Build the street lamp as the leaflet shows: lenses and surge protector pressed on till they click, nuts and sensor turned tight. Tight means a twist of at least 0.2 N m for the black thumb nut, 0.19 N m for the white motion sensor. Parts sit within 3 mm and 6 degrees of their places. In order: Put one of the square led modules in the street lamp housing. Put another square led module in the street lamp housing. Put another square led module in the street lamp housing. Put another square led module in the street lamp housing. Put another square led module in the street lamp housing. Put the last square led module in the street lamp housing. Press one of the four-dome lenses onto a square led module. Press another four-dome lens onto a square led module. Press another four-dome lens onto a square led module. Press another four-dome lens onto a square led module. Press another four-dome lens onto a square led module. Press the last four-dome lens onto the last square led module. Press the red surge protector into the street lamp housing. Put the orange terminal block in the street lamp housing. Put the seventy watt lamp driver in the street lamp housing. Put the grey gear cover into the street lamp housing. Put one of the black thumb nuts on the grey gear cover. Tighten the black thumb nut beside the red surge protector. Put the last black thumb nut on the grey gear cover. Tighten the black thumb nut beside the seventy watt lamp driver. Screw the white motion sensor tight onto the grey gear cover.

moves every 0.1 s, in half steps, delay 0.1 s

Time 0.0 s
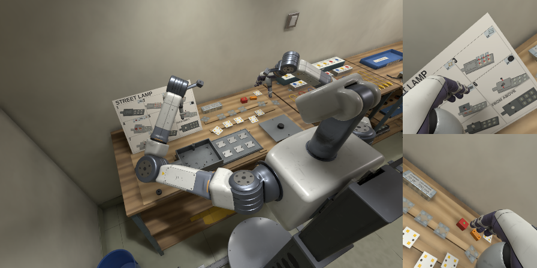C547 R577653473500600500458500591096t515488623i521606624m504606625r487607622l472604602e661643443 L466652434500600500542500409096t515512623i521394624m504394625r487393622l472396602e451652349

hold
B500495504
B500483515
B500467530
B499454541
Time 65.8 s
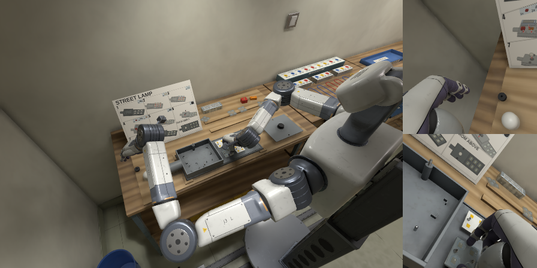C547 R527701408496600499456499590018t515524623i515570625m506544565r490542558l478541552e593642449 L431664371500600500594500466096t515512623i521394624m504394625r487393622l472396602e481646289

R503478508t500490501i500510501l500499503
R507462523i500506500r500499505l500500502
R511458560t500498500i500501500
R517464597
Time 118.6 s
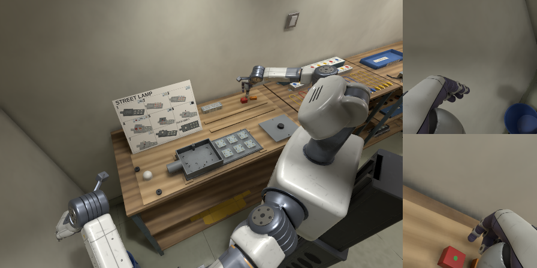C547 R566693523501600500480501598031t515515624i515579625m507543574r491540566l479539559e642630459 L402664303500600500600500495096t515512623i521394624m504394625r487393622l472396602e473647239

hold
hold
hold
R500520502500494502500t500505500i500495500
R500538502500490502500
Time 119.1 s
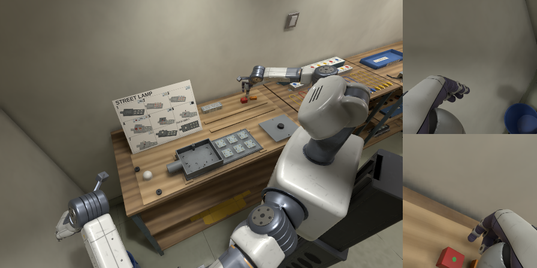C547 R565694524500600500479500598030t515515624i515578626m507543574r491540566l479539559e642630459 L402664303500600500600500495096t515512623i521394624m504394625r487393622l472396602e473647239

R502548502500490502500t500505500i500495500
R500542500t500504500i500495500
R500526500t500504500i500495500
hold
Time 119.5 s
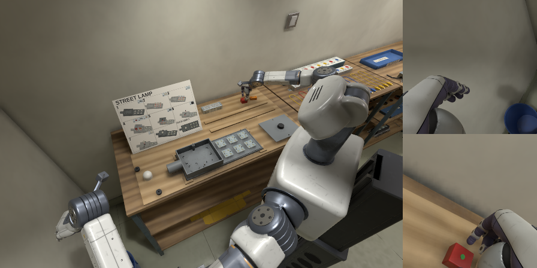C547 R565702524499600500475500597021t515521624i515571626m507543574r491540566l479539559e641631459 L402664303500600500600500495096t515512623i521394624m504394625r487393622l472396602e473647239

R500502500t500501500
Rt501506499i501492498m500500499r499500499l500500499
Rt500502499i500496499m499500500r499500500l500499500
Rt500503500i500496500r500500501
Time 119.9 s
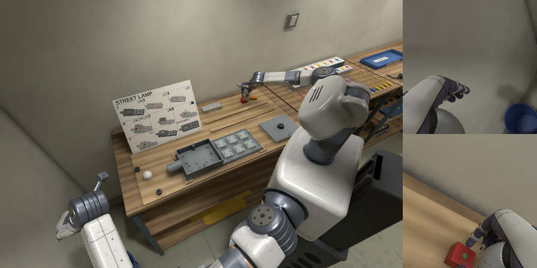C547 R565702524499600500475500597015t515525624i516566625m506543573r490540565l479539559e641631459 L402664303500600500600500495096t515512623i521394624m504394625r487393622l472396602e473647239

Ri499500500m500500501l500500501
Rt500506499i500496499m500500499r500501499l500501499
R500500500m500500497r500500497l500501498
Rt501506499i501494499
Rm500500497r500500497l500500498
Rt500505499i500495499l500500498
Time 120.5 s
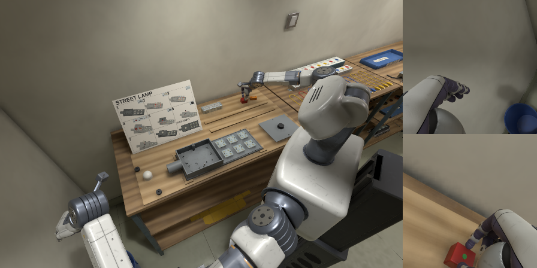C547 R565702524499600500475500597009t515529623i516563624m506543571r490540563l479540558e641631459 L402664303500600500600500495096t515512623i521394624m504394625r487393622l472396602e473647239

Rt500506499i500495499m500501498r500501498l500500498
Rt500506499i500494499m500501498r500501498l501501498
R500500498t500507498i501493498m500500497r500501498l501501498
R495486491t501508498i502492498m500500497r500501498l500501498
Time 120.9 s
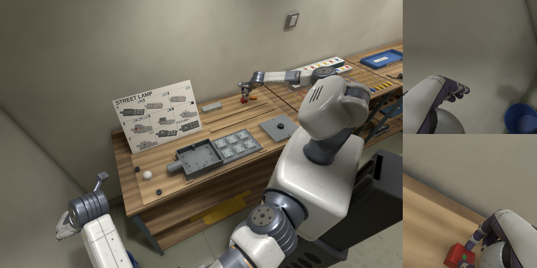C547 R565702524499600500475500597007t515531623i515562625m506544568r490541560l479541555e641631459 L402664303500600500600500495096t515512623i521394624m504394625r487393622l472396602e473647239

R488468479t501509498i502491497r500501498l500500498
R469454450500498500500t501510497i501490496m500501498r500501498l500500498
R453452422500496500500t501511497i501489496m500501498r499501498
R439460400t501512496i501488496r499501498l500501499
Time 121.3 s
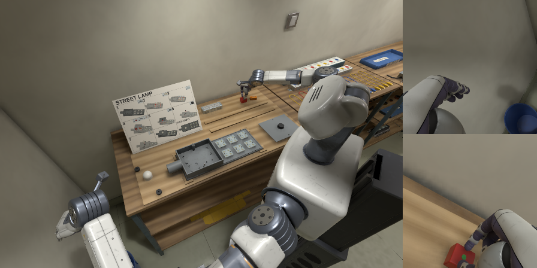C547 R560695515499600500474500597007t515530624i516561624m506545565r490542558l478541552e643631458 L402664303500600500600500495096t515512623i521394624m504394625r487393622l472396602e473647239

R432466392500496500500i502488496m500500498l500501499
R430474387500496502500r500501498
R432476388500496502500l500500499
R433480386498496500500e446476518
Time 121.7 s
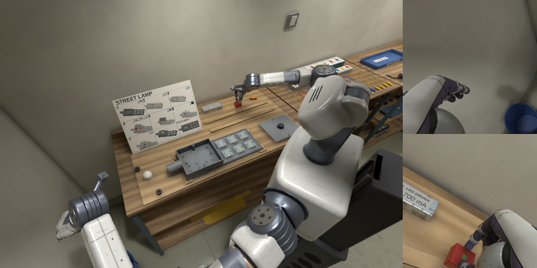C547 R547689493498600501472499596007t515531623i516561624m506545563r490543556l478542551e638629460 L402664303500600500600500495096t515512623i521394624m504394625r487393622l472396602e473647239

R433482386498494500500e433472519
R432486388e427468518
R433488386498496502500
R430488387500496502500
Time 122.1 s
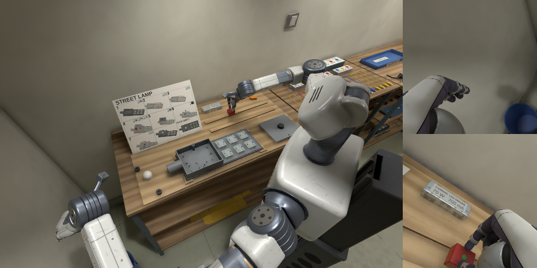C547 R534686471498600500469499595007t515531623i516561624m506545563r490543556l478542551e623623464 L402664303500600500600500495096t515512623i521394624m504394625r487393622l472396602e473647240

R430488387500494500500
R431490385500494500500
R433494386498494500500e382472494
R432496388498494502500e377474484
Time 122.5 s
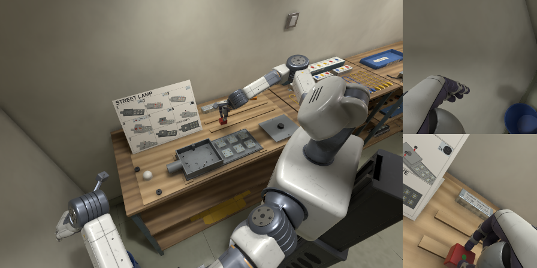C547 R520684449498600500466499594007t515531623i516561624m506545563r490543556l478542551e602618465 L402664303500600500600500495096t515512623i521394624m504394625r487393622l472396602e473647240

R431496385
R432498388500496502500
R431500385500494502500
R430504387
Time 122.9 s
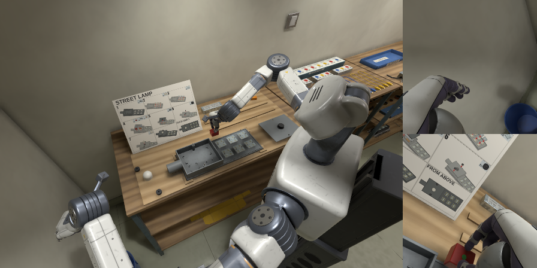C547 R507683426496600500463499593007t515531623i516561624m506545563r490543556l478542551e576615459 L402664303500600500600500495096t515512623i521394624m504394625r487393622l472396602e473647239

R430506387498496500500
R432510388498496500500
R432516388500494502500
R436524392
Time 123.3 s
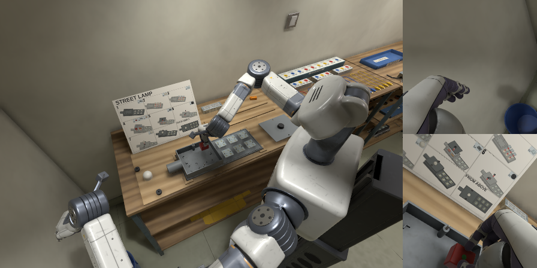C547 R493686404496600500460499592007t515531623i516561624m506545563r490543556l478542551e553617445 L402664303500600500600500495096t515512623i521394624m504394625r487393622l472396602e473647240

R439532400500496502500
R454538428
R473538459
R488526483
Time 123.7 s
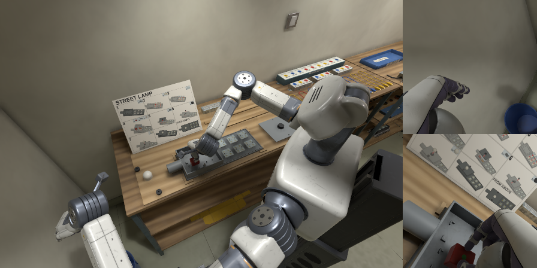C547 R484692389496600500459499591007t515531623i516561624m506545563r490543556l478542551e540622433 L402664303500600500600500495096t515512623i521394624m504394625r487393622l472396602e473647239

hold
hold
hold
R502502500
R504506500498502500500
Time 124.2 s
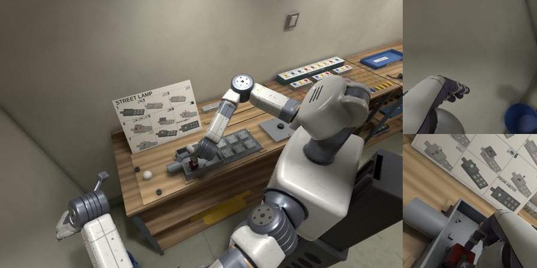C547 R483694388496600499459499591007t515531623i516561624m506545563r490543556l478542551e539623432 L402664303500600500600500495096t515512623i521394624m504394625r487393622l472396602e473647239

R504508500
R502508500
R500510500
R500514500
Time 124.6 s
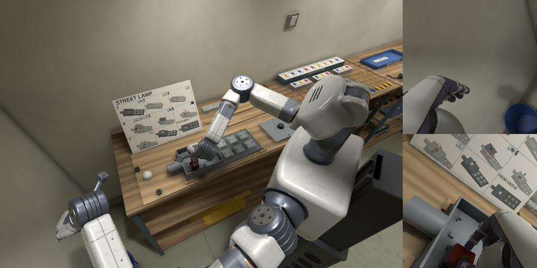C547 R484695388496600499459500591007t515531623i516561624m506545563r490543556l478542551e539624432 L402664303500600500600500495096t515512623i521394624m504394625r487393622l472396602e473647239

R500514500
R500512500
R500508500500500498500
R502506496t500502500
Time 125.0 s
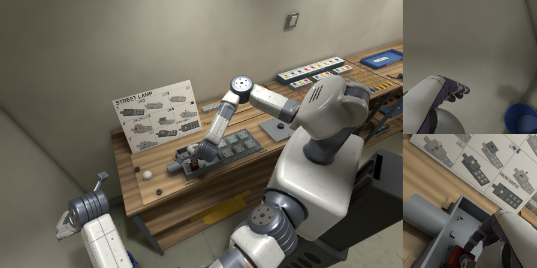C547 R483697389495600499460499591000t516541620i516557623m506545563r490543556l478542551e539625432 L402664303500600500600500495096t515512623i521394624m504394625r487393622l472396602e473647239

hold
hold
hold
R500500500500500500500
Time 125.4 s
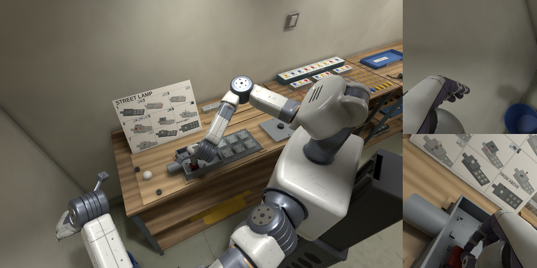C547 R483697389496600499460499591000t516542620i516557623m506545563r490543556l478542551e539625432 L402664303500600500600500495096t515512623i521394624m504394625r487393622l472396602e473647239

hold
R500500498
Ri501494498
hold
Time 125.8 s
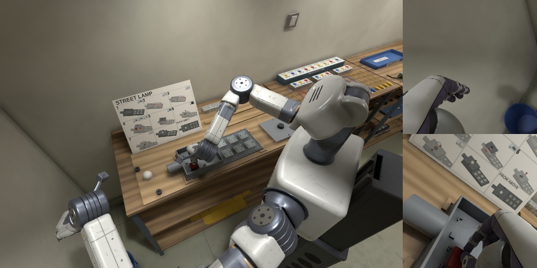C547 R483697389496600500460499592000t516542620i517555623m506545563r490543556l478542551e539625432 L402664303500600500600500495096t515512623i521394624m504394625r487393622l472396602e473647239

hold
hold
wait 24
R502488486510502497500t500499500i500496498
R501476476523502495500t500494501i500502500m500500504r500499502l501499502
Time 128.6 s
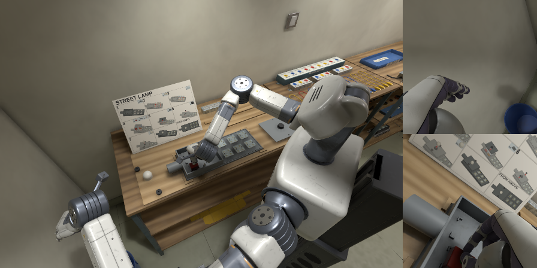C547 R483697389496600501460497592000t516542621i517554622m506545563r490543556l478542551e538624431 L402664303500600500600500495096t515512623i521394624m504394625r487393622l472396602e473647239

R498468468539504490500t499487503i498511502m500499505r500498507l501498506e452498424
R495472469548506487500t499484504i498515504m500499509r500498506e450518414
R497478470546508489500t499488503m500500505e454512410
R499482476535506490500r500500502l500500502e467486420
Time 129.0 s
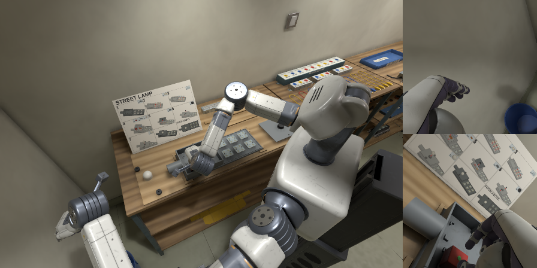C547 R483691384504596529462474589014t515526624i515568625m506543571r490541562l478539557e529625415 L402664303500600500600500495096t515512623i521394624m504394625r487393622l472396602e473647239

R502488486521504494500m500500502r500500502l500500502e482474446
Rm500499503r500500502
R500500500502500500500m500500502r500500502l500500502
Rm500500502l501500501
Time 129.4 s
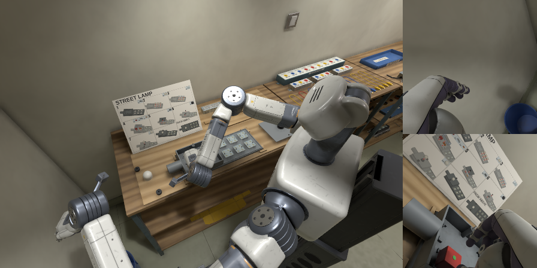C547 R483689382507592538463467587017t515524625i515569626m507543573r490541564l478539559e527622408 L402664303500600500600500495096t515512623i521394624m504394625r487393622l472396602e473647239

hold
R501502506492498501500r500499501e507506523
R502506516477496503500e521520561
R505510529467496506500e534536588
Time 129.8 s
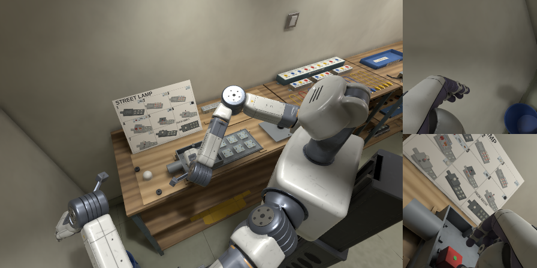C547 R483690383505594532462472588017t515524625i515569626m507543574r490540566l479539559e529623413 L402664303500600500600500495096t515512623i521394624m504394625r487393622l472396602e473647239

R505514531463496508500e540530589
R503516529461496506500e543508579
R501518522461496506500e543496567
R502522514467496504500
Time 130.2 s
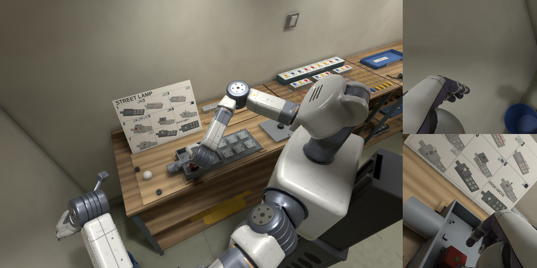C547 R484693388501600507460494592017t515524625i515569626m507543574r490540566l479539559e537626429 L402664303500600500600500495096t515512623i521394624m504394625r487393622l472396602e473647239

R501530508479498504500
R500526504490498501500
R500516500
hold
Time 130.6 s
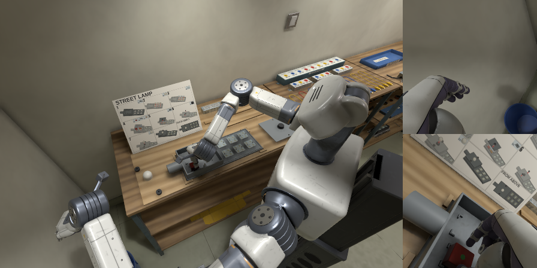C547 R484698389499600497459502591017t515524625i515569626m507543574r490540566l479539559e540629433 L402664303500600500600500495096t515512623i521394624m504394625r487393622l472396602e473647239

hold
hold
Rt500501500i500493500
hold
Ri500493500
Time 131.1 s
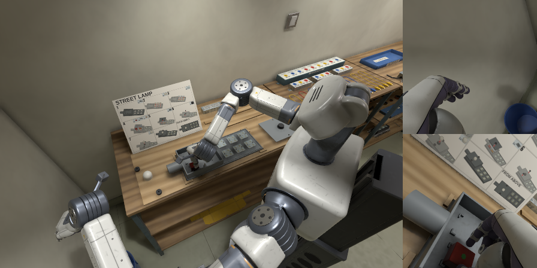C547 R484698388499600497459502591015t515524625i515566626m507543574r490540566l479539559e540629433 L402664303500600500600500495096t515512623i521394624m504394625r487393622l472396602e473647239

Rt501505499i501495498
Rt501510498i501492497m500500498r500500498l500500499
Rm500500497r500500497l500500498
Ri501492498l500500497
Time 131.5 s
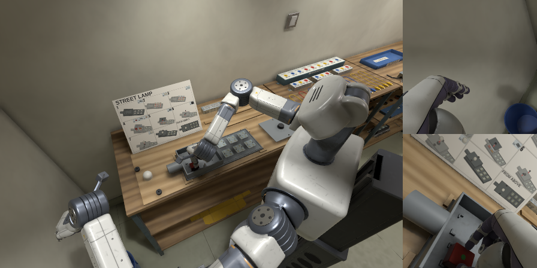C547 R484698389499600498459502591008t515529624i516561624m507543573r490540564l479539558e540629433 L402664303500600500600500495096t515512623i521394624m504394625r487393622l472396602e473647239

Rt501506499i501494499m500500497r500501498
Rt500507498i501493498m500500497r500501498l500501498
Rt500508498i501492498m500500497r500501498l500501498
R500492500500500502500t501509497i502491497m500500497r500500497
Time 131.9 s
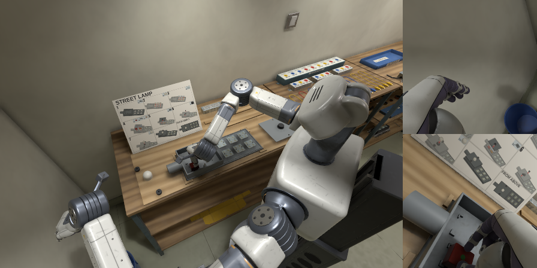C547 R484697389499600498459502591007t515529624i516560625m507543569r490541562l478540555e540629433 L402664303500600500600500495096t515512623i521394624m504394625r487393622l472396602e473647239

R500472500t501511497i502490497m500500497r500501497l500500498
R500466500502498504500
R502484500502496504500t501513497i501488496m500501498r500501498l500501498
R502502498t501514496i501487495m500501498r500501498
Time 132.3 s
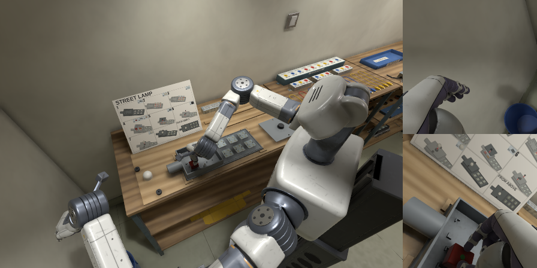C547 R484693389497600498458500591007t515530624i516560625m507544566r490542559l478541553e540626434 L402664303500600500600500495096t515512623i521394624m504394625r487393622l472396602e473647239

Rt501515496i502486495m500501498l501501498
hold
R500502500
Rm500500498r499501499l500500499
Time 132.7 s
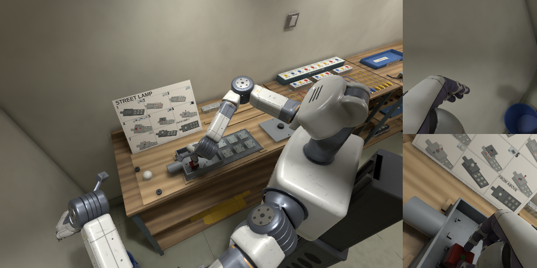C547 R484694388497600498458500591007t515530624i516560625m507545564r490543557l479542552e540627434 L402664303500600500600500495096t515512623i521394624m504394625r487393622l472396602e473647239

hold
hold
R500502500500504502500
R502504502498506504500
R502506500498506504500
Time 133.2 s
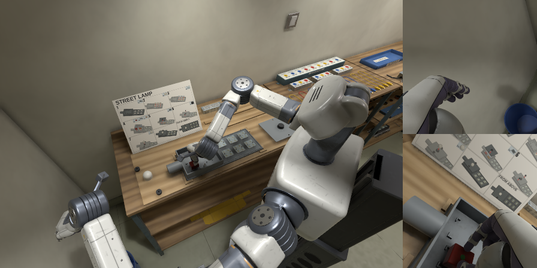C547 R484694388496600498459500591007t515530624i516560625m507545562r489543556l478542551e540627434 L402664303500600500600500495096t515512623i521394624m504394625r487393622l472396602e473647239

R502508500
R500510500
R500512500
R500512500
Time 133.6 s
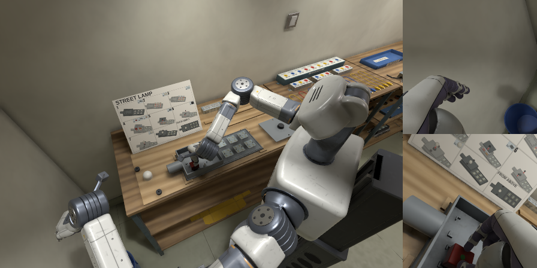C547 R484696389494600497461500592007t515530624i516560625m507545562r489543556l478542551e540628434 L402664303500600500600500495096t515512623i521394624m504394625r487393622l472396602e473647239

R500512500
hold
hold
hold
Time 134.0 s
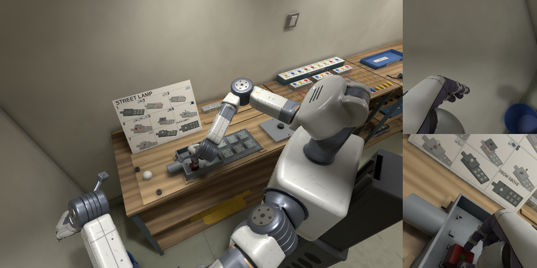C547 R484697389494600497461500592007t515530624i516560625m507545562r489543556l478542551e540629434 L402664303500600500600500495096t515512623i521394624m504394625r487393622l472396602e473647239

R500512500
R500520500
R500528500
R500534500
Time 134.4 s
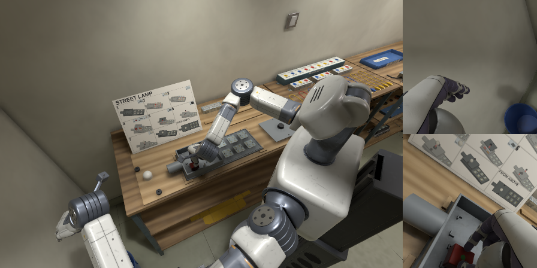C547 R484698389493600498461500592007t514530624i516560625m507545562r489543556l478542551e540629434 L403663303499600500600501495096t515512623i521394624m504394625r487393622l472396602e473647239

hold
hold
R502516500
R502502500t502510497i501491497m500500502r500499501l500499501
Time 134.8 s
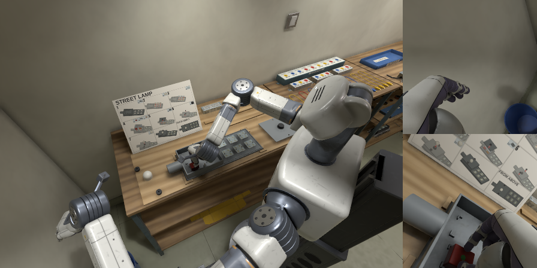C547 R484698389493600497461500592007t514530624i516560625m507545562r489543556l478542551e540629434 L403663303499600500600501495096t515512623i521394624m504394625r487393622l472396602e473647239

R500498500t501502499i499501499m499499507r500499504l501498506
R502494500t501496500i499508500m499499510r500498505l501498505
R511480511t501495501i499509501r500498508
R521466527m500500505l500500502
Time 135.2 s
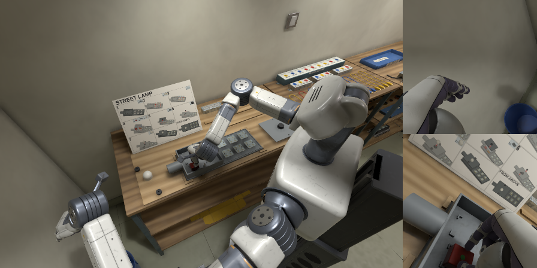C547 R485696389495600497460500592012t515527624i515566625m506543572r490541562l479539556e541628435 L402664303500600500600500495096t515512623i521394624m504394625r487393622l472396602e473647239

R542464559500502500500r500499503l500500502
R560470587500504498500m500500502r500500502
R574478607500506498500l500500502
R580486612500506498500
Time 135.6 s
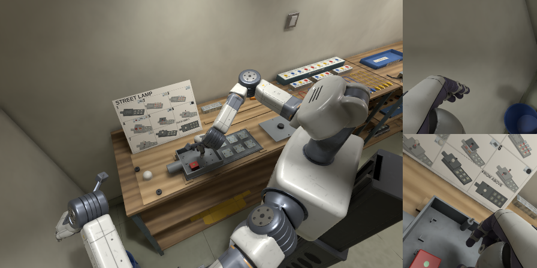C547 R495690404495600497463501593016t515524625i515569626m506543574r490540566l478539558e554623447 L402664303500600500600500495096t515512623i521394624m504394625r487393622l472396602e473647239

R580492614500506498500
R580494614500508498500l501500501
R580496614500508498500
R579498616502508498500
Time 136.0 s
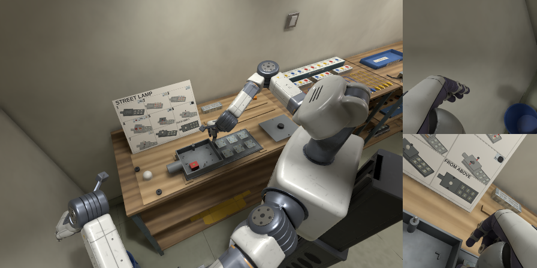C547 R511689427495600497467501594017t515524625i515569626m506543574r490540566l479539559e579622461 L402664303500600500600500495096t515512623i521394624m504394625r487393622l472396602e473647239

R581502616502508498500
R579502616502508498500
R579502616500508498500
R579502616500508498500
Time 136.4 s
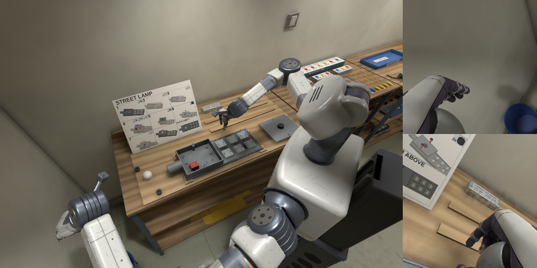C547 R527689450496600498472501596017t515524625i515569626m506543574r490540567l479539559e607624466 L402664303500600500600500495096t515512623i521394624m504394625r487393622l472396602e473647239

R580504614502508498500
R580506614502508498500
R579506616502508498500
R579506616500508498500
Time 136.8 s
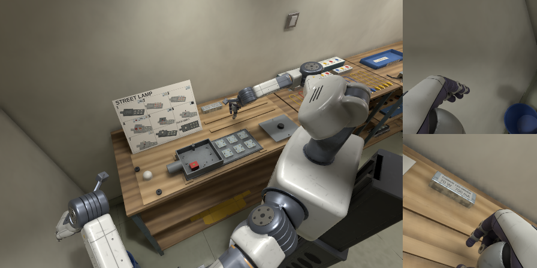C547 R542690472497600499477501597017t515524625i515569626m506543574r490540567l479539559e631629463 L402664303500600500600500495096t515512623i521394624m504394625r487393622l472396602e473647239

R579506616500508498500
R580508614502508498500
R580510614502508498500
R579510616502508498500
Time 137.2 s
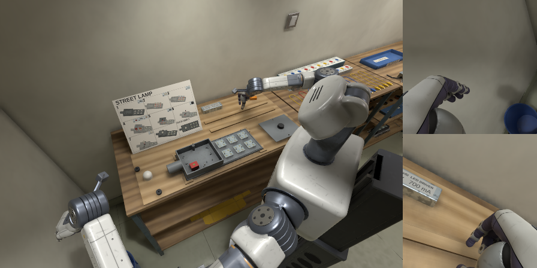C547 R558692495499600499482501598017t515524625i515569626m506543574r490540567l479539559e645633457 L402664303500600500600500495096t515512623i521394624m504394625r487393622l472396602e473647239

R577508616500508498500
R580510614500506498500
R578512612502506498500
R574514607502506500500
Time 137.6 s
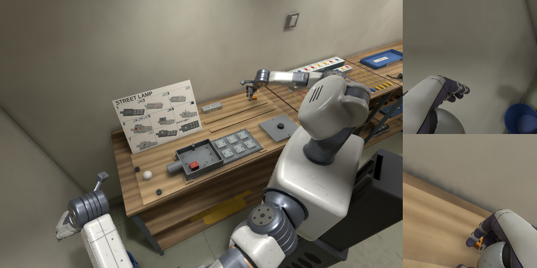C547 R574694517500600499487501599017t515524625i515569626m506543574r490540567l479539559e651634454 L402664303500600500600500495096t515512623i521394624m504394625r487393622l472396602e473647239

R558514587502504500500
R543512561
R520506533502502498500
hold
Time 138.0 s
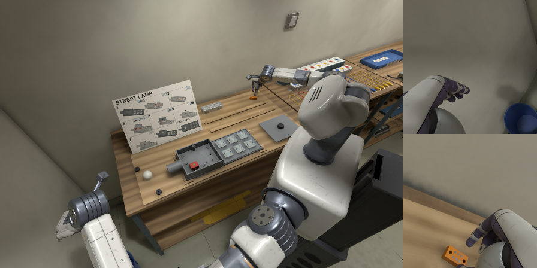C547 R583696531500600499489501599017t515524625i515569626m506543574r490540567l479539559e650634454 L402664303500600500600500495096t515512623i521394624m504394625r487393622l472396602e473647239

R500500500
hold
hold
R500520502500500502500t500505499i500496499
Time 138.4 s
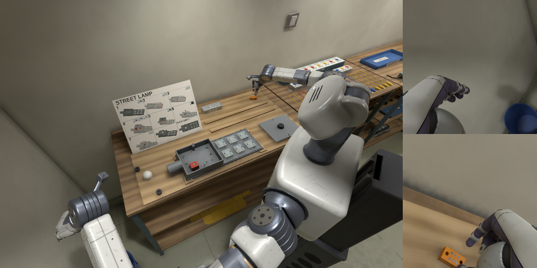C547 R583696531501600500489500599017t515524625i515569626m506543574r490540567l479539559e650634455 L402664303500600500600500495096t515512623i521394624m504394625r487393622l472396602e473647239

R500538504t501510498i501491498m500500498r500500498l500500499
R500548504t500505499i500496499m500500499r500500499l501500500
R500540502t501508498i501493498m500500498r500500498l500500499
R498524500t499500500i500501500m500500501r500500501l500500501
